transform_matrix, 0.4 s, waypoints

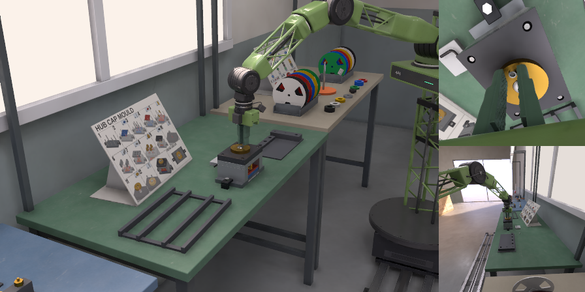R 1102 245 116, 1 0 -100, -44 90 0, 15. Base. Camera 1748 1817 788, -31 -88 -37, -94 34 -2
matrix: -0.900 -0.437 0.005 1.102 -0.437 0.900 0.003 0.245 -0.006 0.000 -1.000 0.116; gripper: 0.015
base: 0.000 0.000 0.000

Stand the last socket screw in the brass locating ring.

matrix: -0.607 -0.790 0.084 1.098 -0.792 0.610 0.014 0.225 -0.062 -0.058 -0.996 0.132; gripper: 0.026
